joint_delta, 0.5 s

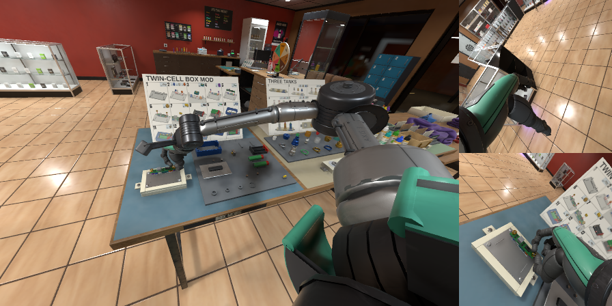R joints 121 58 -120 118 56 -59 75, 535 -194 36, 6 0 -100, 100 -4 6, 0, tips 10 39 106, 25 53 108, 7 44 72, -10 41 65, -21 40 59. L joints 109 68 -61 106 69 -112 58, 477 360 298, 0 0 -100, -85 -53 0, 96, tips 15 12 123, 21 -106 124, 4 -106 125, -13 -107 122, -28 -104 102. Torso joints 233. Base. Head -40 30. Camera 130 -58 400, 59 -56 -58, -64 -76 9

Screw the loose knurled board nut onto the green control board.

R500500500501499499501501t508502498i495498498m500500499r500500499l500500500 L500501500500500500500500 B500500500
